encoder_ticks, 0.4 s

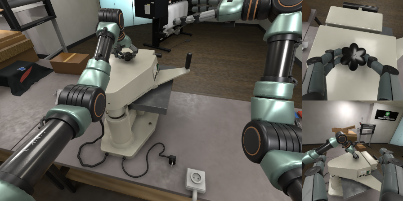R joints 71 -6 73 63 -86 49, 671 27 676, 32 93 -17, 94 -30 13, 126, tips 0 -75 145, 12 73 147, -12 74 147. L joints 75 5 47 0 -87 92, 810 302 451, 58 7 -81, 12 -99 0, 51, tips 0 35 145, 12 -33 146, -12 -34 146. Torso joints 805. Camera 140 20 774, 73 17 -66, 22 -97 0
2857,1981,2881,2769,1075,2609,126,0,-75,145,12,73,147,-12,74,147,2905,2103,2582,2047,1063,3098,51,0,35,145,12,-33,146,-12,-34,146,805

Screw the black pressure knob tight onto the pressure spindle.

2857,1981,2882,2769,1074,2610,126,0,-75,146,12,73,147,-12,73,147,2909,2105,2582,2047,1058,3097,56,0,38,146,12,-36,147,-12,-37,147,805
